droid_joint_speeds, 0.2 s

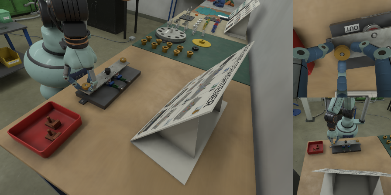R joints 33 6 122 8 44 -87, 303 -201 66, 0 0 -100, 66 75 0, 36, tips 0 -26 147, 23 13 147, -23 13 146. Torso joints 224. Base. Camera 650 -495 423, -26 68 -68, 88 45 12

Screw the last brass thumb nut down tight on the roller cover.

[0.00, 0.00, 0.00, -0.01, 0.00, -2.07, 0.75, 0.000, 0.000, 0.000, 0.000, 0.000, 0.000, 0.000, 0.000, 0.000, 0.000, 0.000, 0.000, 0.00]
